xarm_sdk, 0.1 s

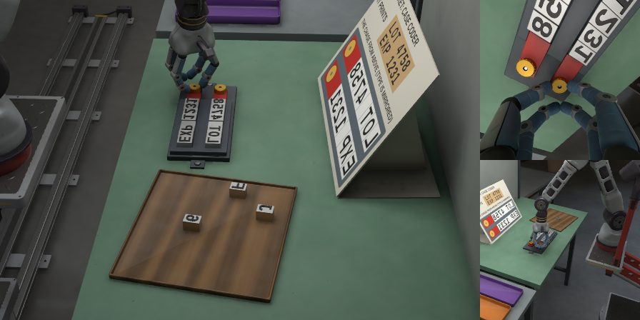R 673 251 42, -7 12 -99, -85 -53 -1, 21, tips 18 -19 146, 18 18 147, -18 7 143, -18 -7 143. Camera 857 -1201 927, -4 80 -60, 100 5 -1
arm.set_servo_cartesian([673.2, 250.5, 42.2, -179.7, 8.0, -57.7])
arm.set_gripper_position(140)
arm.move_thumb(18.5, -18.6, 146.4)
arm.move_index(18.4, 18.1, 146.7)
arm.move_middle(-18.4, 6.7, 143.4)
arm.move_ring(-18.4, -6.6, 143.2)

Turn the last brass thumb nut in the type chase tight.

arm.set_servo_cartesian([672.7, 250.4, 44.3, -179.7, 7.7, -54.1])
arm.set_gripper_position(139)
arm.move_thumb(18.3, -17.9, 146.2)
arm.move_index(18.4, 18.4, 146.4)
arm.move_middle(-18.4, 7.4, 142.5)
arm.move_ring(-18.4, -7.3, 142.3)
